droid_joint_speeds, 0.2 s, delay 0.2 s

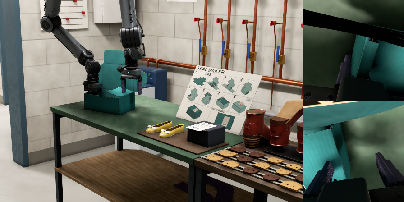R joints -8 18 -41 95 -31 -75 58, 244 -81 920, 0 0 -100, 27 -96 0, 90. L joints 3 33 -69 83 -22 -50 105, 176 170 821, 0 0 -100, 27 -96 0, 13. Torso joints 728. Base. Camera -1323 -1802 1405, 69 69 -23, 71 -71 1

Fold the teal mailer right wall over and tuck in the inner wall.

[0.24, -0.09, -0.43, -0.49, 0.33, 0.31, 0.03, 0.41, 0.00, 0.00, 0.00, 0.00, 0.00, 0.00, 0.00, 0.91, -0.001, 0.000, 0.000, 0.00]
